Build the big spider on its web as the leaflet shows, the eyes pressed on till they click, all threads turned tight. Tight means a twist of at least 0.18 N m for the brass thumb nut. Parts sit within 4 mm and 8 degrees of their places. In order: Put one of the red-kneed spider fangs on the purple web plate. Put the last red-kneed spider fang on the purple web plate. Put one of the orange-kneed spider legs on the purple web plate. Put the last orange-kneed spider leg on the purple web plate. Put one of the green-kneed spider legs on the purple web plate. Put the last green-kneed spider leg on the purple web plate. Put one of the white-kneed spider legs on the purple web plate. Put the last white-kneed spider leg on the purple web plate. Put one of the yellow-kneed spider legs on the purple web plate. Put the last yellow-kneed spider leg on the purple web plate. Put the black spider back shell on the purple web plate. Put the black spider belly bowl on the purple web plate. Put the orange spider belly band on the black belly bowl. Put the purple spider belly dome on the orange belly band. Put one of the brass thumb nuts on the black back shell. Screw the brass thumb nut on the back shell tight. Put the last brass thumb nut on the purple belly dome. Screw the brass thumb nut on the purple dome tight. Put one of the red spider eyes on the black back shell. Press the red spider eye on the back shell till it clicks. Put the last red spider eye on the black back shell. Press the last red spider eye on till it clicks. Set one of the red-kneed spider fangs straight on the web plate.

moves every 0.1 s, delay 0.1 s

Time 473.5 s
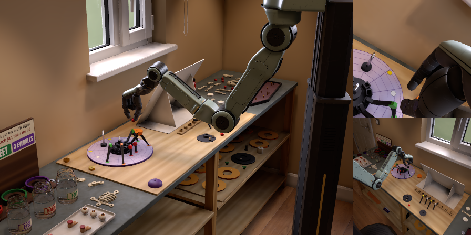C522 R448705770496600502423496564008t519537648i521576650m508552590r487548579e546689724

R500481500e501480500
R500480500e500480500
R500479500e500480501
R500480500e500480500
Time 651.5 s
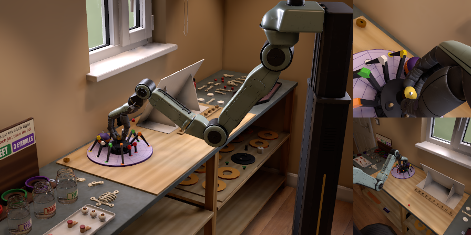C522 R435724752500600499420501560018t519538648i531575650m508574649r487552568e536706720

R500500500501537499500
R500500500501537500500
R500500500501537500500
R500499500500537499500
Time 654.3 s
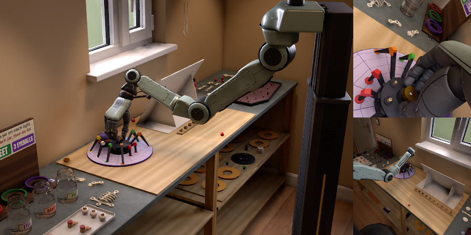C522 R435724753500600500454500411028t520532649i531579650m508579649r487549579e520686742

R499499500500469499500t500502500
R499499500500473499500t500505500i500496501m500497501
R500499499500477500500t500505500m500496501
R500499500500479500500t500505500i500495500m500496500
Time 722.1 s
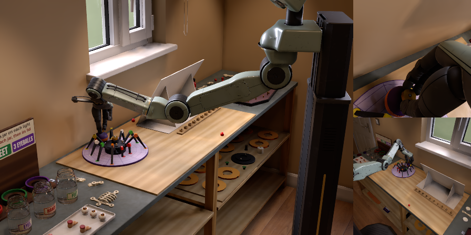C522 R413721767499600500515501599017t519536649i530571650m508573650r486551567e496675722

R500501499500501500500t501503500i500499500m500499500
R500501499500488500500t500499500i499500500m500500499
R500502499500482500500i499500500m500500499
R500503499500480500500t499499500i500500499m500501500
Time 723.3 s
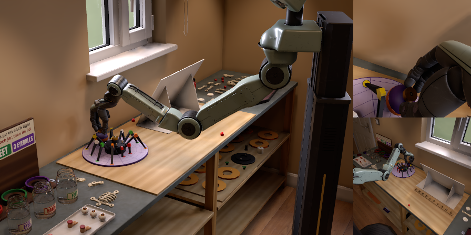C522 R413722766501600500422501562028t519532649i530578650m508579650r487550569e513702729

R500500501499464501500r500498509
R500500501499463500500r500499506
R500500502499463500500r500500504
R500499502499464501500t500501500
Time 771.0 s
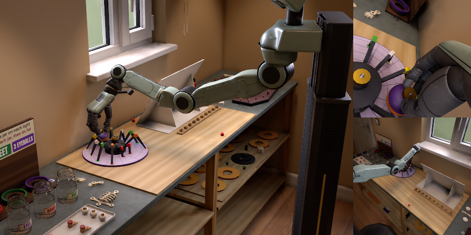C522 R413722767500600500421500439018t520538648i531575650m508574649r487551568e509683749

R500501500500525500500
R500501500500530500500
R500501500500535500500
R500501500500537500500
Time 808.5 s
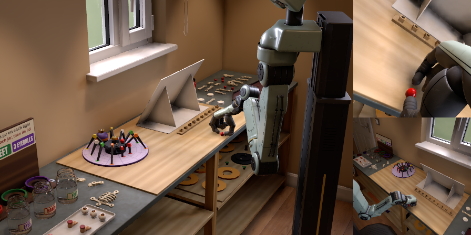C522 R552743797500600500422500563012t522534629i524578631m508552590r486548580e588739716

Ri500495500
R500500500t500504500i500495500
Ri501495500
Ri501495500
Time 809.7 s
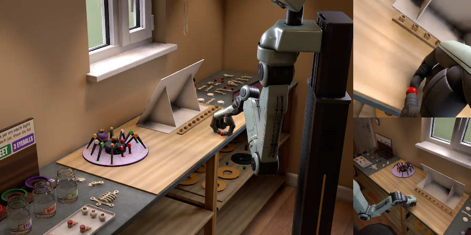C522 R552743797500600500422500563003t522539627i525569630m508552583r486548574e588739715

Rm500500496r500501497
Rm500500496r500501497
Rt501506498m500500496r500501497
R500499500
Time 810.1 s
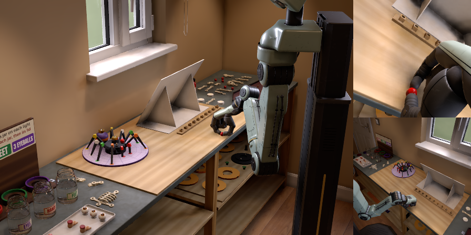C522 R552743797500600500422500563002t522539628i524569631m508552579r486550570e588739715

R499494499m500501498r500501497
R497487498
R488482492501498500500
R476479485502495500500i501494497m500501499r500501499
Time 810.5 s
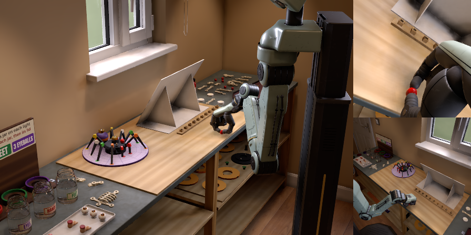C522 R548737795500600502421499561003t522539628i524569631m508553577r486551568e587739718

R463480477503491500500
R454484470504489501500
R451488467504489502500
R453491468503490502500
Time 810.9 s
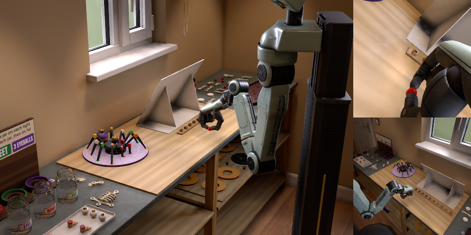C522 R528730783499600508413495548003t522539628i524569631m508554576r486552567e584738718

R454493469503492502500
R453495469502493502500
R453496469502493501500
R452496470502493502500
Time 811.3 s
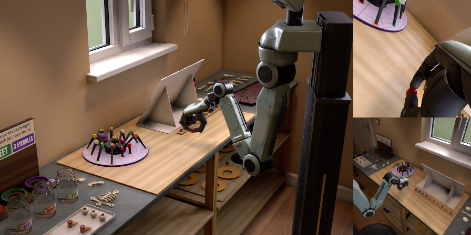C522 R510728771497599511408493540003t522539628i524569631m508554576r486552567e579738717

R451497470501493502500
R449498469500494501500
R445498468500494501500
R442498468500494501500
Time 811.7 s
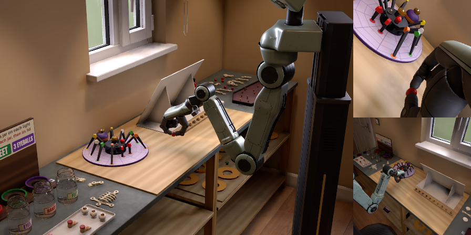C522 R484726756495599512405492529003t522539628i524569631m508554576r486552567e569736718

R442499470500494501500
R441499473499493501500
R440498476498492500500
R437497481496491499500
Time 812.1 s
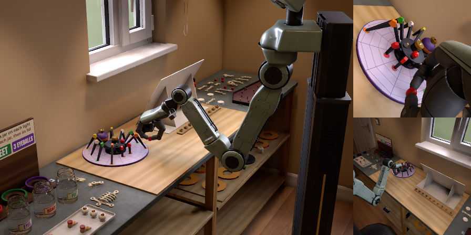C522 R461726746495599511402493521003t522539628i524569631m508554576r486552567e552731719

R437497487495489499500
R443497496495486498500
R452497504495485497500
R467499509496488498500
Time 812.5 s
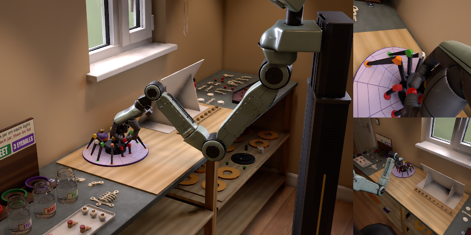C522 R437725742499600503400499502003t522539628i524569631m508554576r486552567e532720724

R481502510497491499500
R492502507
R498500503499499501500
hold
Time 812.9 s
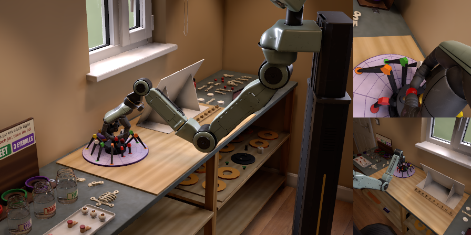C522 R432725745500600500400500493003t522539628i524569631m508554576r486552567e528716728

hold
hold
R500501501
R500505501
R501509501500500501500
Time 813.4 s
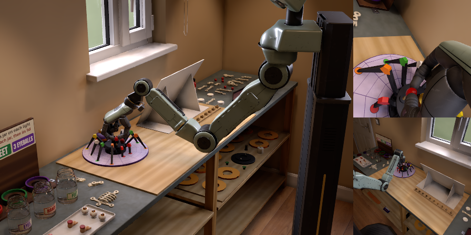C522 R432726745500600500400500493003t522539628i524569631m508554576r486552567e529716728

R501509501
R500505501
R499503501
R499502501
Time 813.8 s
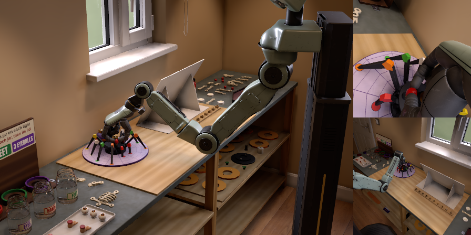C522 R432729745499600500400499493003t522539628i524569631m508554576r486552567e530718728

R499501500
R500501499
R501501498
Rt501505499
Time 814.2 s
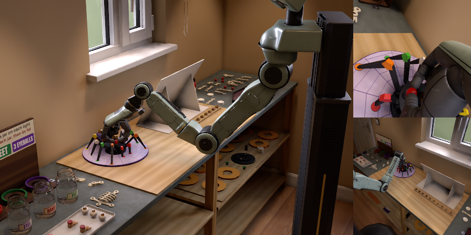C522 R431729745499600500400499493003t522539628i524569631m508554576r486552567e530718728

R502500500
R502500501
R500500502
R499500501
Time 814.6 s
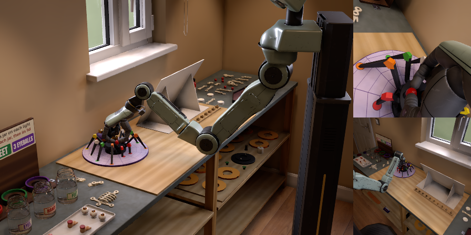C522 R432729745499600500400499493003t523539629i524569631m508554576r486552567e531718728

R499501500
R499503499
hold
hold
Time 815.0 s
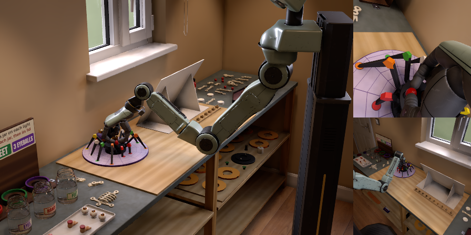C522 R432730745499600500400499493003t523539629i524569631m508554576r486552567e531718727

hold
R501500500t501511495i502488493m500500502r500499502
R501501500t501512495
R500501500t501504498i501496498m500500501r500500501
Rt500499500i500501500m500500499r500501499
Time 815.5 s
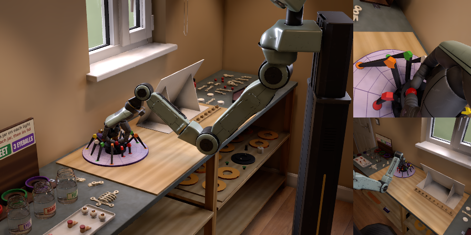C522 R432730745499600500400499493003t523540629i524569631m508554578r486551569e531718727

Rr500501498
Rt500499500i500501500
Rt500499500i500501500m500500499
Rt500496500i500503500
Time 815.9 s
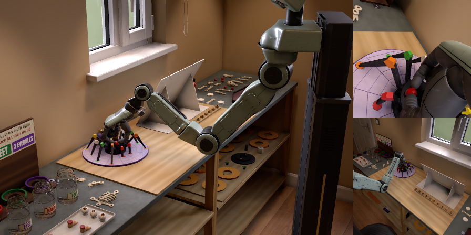C522 R432730745499600500400499493005t523538629i524570631m508554576r486552567e531718727

Rt500495500i499504499
Rt500497500i499504500m500500502r500499502
Rt500501500m500499507r500498506
Rt500503500m500498509
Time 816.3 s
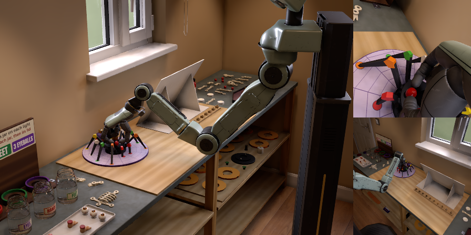C522 R432730745499600500400499493011t523534629i524575631m508554577r486551568e531718727

Ri500501500m500499509r500499506
R500499500m500500506r500499506
R500497500m500501504r500499506
R500494500i500498500m500500503r500499505
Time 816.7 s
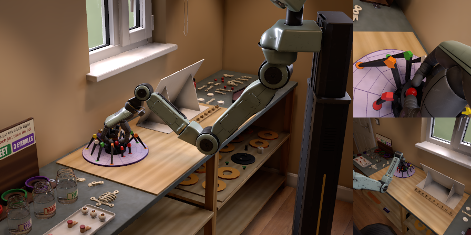C522 R432730745499600500400499493008t523537629i524576631m508552587r486549576e531718728

R500493500t500504500i501495500
R499494500i501495500
Ri501495500
R500499500i500495500
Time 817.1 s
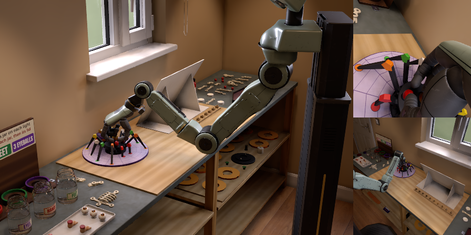C522 R431728745499600500400499493003t523540629i524571631m508552590r486548580e529717728

Rt499502500i500495500
Rt499503500i500495500
Rt500504500i501495500
Rt500504500
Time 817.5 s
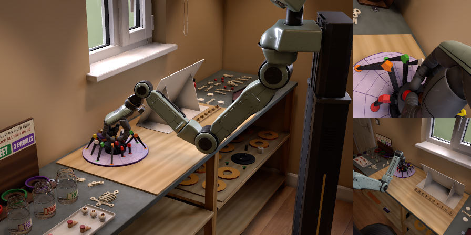C522 R432728745499600500400499493000t522543629i525566631m508552590r486548580e530717728

Rt500504500
Rt500504500i500500499
Rt500504500
Rt500500499i500499499
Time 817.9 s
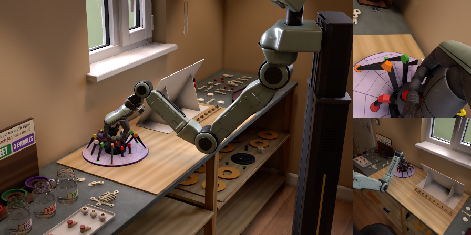C522 R432727745499600500400499493000t522547629i525564631m508552590r486548580e529717728

Rt502508495i502490495m500500498r500500498
Rt503516490i504482489m500499496r500500496
Rt504522485i505478484
Rt504523485m500500496r500500496
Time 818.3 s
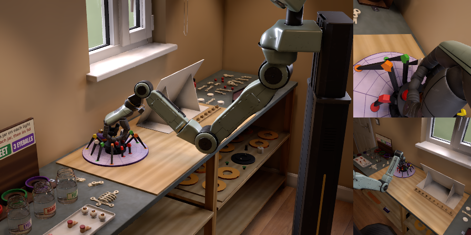C522 R431727745499600500400499493000t522548628i525562630m508551586r486548577e529717728

R500502500m500500496r500500497
R500503500i505480485m500500496r500500497
R500505500t505523486m500500496r500501497
R500507500m500500496r500501497
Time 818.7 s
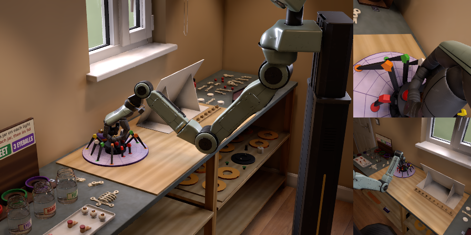C522 R431728745499600500400499493000t522549627i526560629m508552581r486549573e530717728

R500509500t504520487i504482486m500500496r500501497
R500511500t504516491i504486490m500500496r500501497
R500513500t503511493i503490493m500500497r500501497
R501515501t502506496i502494496m500501497r500501497
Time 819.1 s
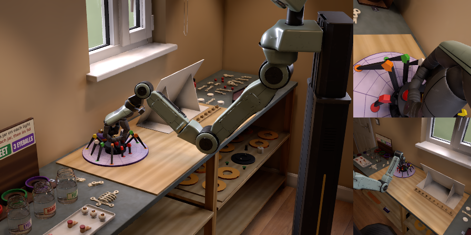C522 R431728745498600500400498493000t522549626i526561629m509552577r486550569e530718728

R501517501t501501499i501499499m500501497r500501497
R500518500t500497502i500503502m500501497r500501497
R501519499m500502501r500501500
R501520500t501506500i501495500m500501505r500500504
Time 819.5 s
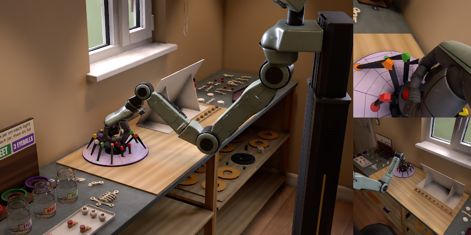C522 R431729746497600500400497493000t522548624i527561626m509553573r486551566e531718728

R500521500t500495505i499505505m499499516r500497514
R500519500t500496505i499503505
R501514499t500497505i498503505
R501508500t500497505
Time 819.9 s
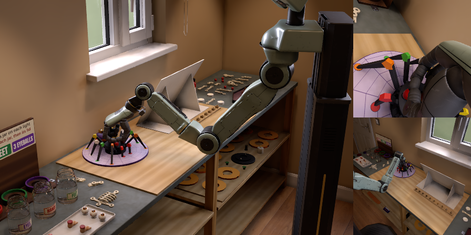C522 R431729746498600500400498493000t522547624i527561626m508552589r486548579e530718728

R500502500t500498505i499502505
R500496500t500499504i499502504
R500497500t500501503
R500499500t500504501
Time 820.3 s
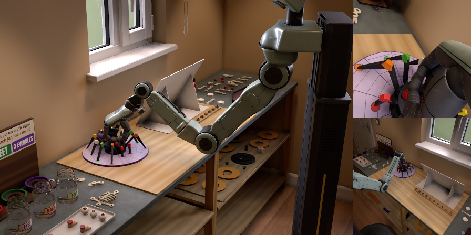C522 R431728746499600500400499493000t522546628i526563631m508552590r486548579e530717728

Rt501502499i500498499
Rt502511494i502489493m500500497r500500498
Rt504519488i504480487m500500496r500500496
R500499500t504523485i505478484
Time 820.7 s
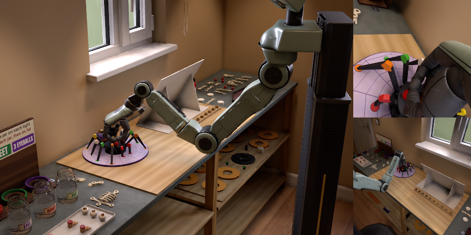C522 R432728746499600500400499493000t522548628i525562630m508552588r486548578e530717728

R500492500m500500496r500500496
R500484500t504524484m500500496r500500497
R500482500t505524484i505478483r500501497
R500485500m500500496r500501497
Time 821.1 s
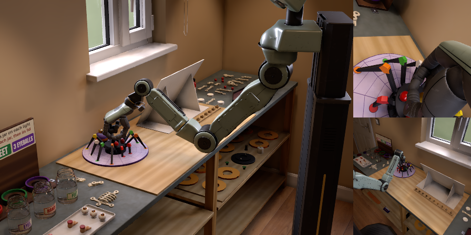C522 R432723746499600500400499493000t521550628i526561630m508552583r486549574e527715729

R500492500t504516490i504485489m500500496r500501497
Rt503512492i503489492r500501497
Rt503510494i503491494m500500497r500501497
Rt502507495i502494495m500500497r500501497
